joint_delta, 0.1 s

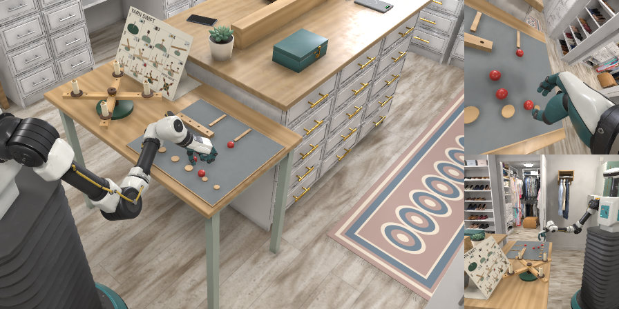R joints 11 28 91 -4 -81 59, 458 -486 883, 0 0 -100, 51 -86 0, 39, tips 15 20 124, 24 74 125, 6 74 125, -10 40 66, -21 39 60. Torso joints 407. Base. Camera -742 -827 2088, 72 13 -69, 20 -98 2

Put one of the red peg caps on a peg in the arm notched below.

R493481460476546507500t500500500m500500500r500500500l500500500 B500500500
